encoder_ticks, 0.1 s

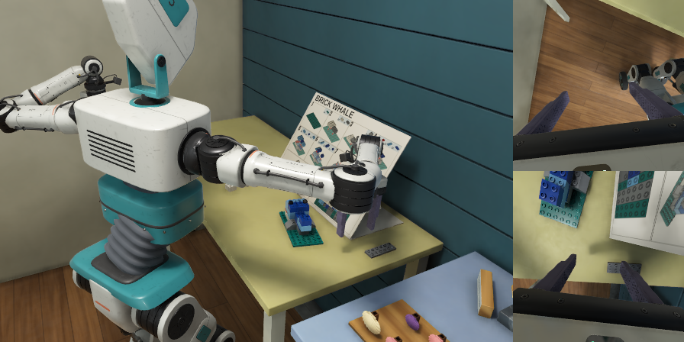R joints 99 85 -104 104 -90 85 -39, 382 -471 862, -1 1 -100, 84 -55 -1, 93. L joints 114 112 -88 134 -79 113 -155, 219 439 973, 0 0 -100, 0 -100 0, 128. Torso joints 322. Base. Camera -633 -813 1569, 74 50 -45, 57 -82 1
3175,3018,860,3226,1028,3014,1609,93,3345,3317,1046,3574,1152,3338,283,128,322,0,0,2048

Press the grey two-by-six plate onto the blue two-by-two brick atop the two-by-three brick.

3191,2986,814,3091,1038,2982,1473,93,3338,3318,1050,3575,1152,3334,283,128,323,0,0,2048
